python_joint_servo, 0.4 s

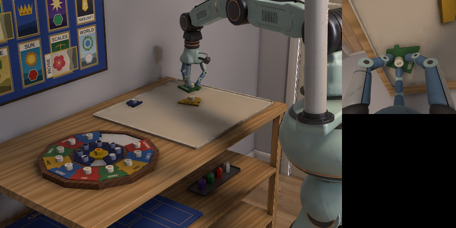R joints 21 79 30 2 66 -70, 648 -260 29, 0 -1 -100, 67 74 0, 31, tips 0 -23 146, 21 12 146, -21 12 147. Torso joints 310. Base. Camera -548 1357 707, 58 -72 -37, -78 -62 -1
arm.servo_j([0.371, 1.376, 0.521, 0.031, 1.158, -1.219])
arm.gripper.move(0.031)
arm.move_thumb(0.000, -0.023, 0.146)
arm.move_index(0.021, 0.012, 0.146)
arm.move_middle(-0.021, 0.012, 0.147)
torso.move(0.310)
base.move(0.000, 0.000, 0.000)

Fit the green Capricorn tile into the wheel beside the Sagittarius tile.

arm.gripper.move(0.017)
arm.move_thumb(0.000, -0.017, 0.146)
arm.move_index(0.014, 0.009, 0.147)
arm.move_middle(-0.015, 0.009, 0.147)
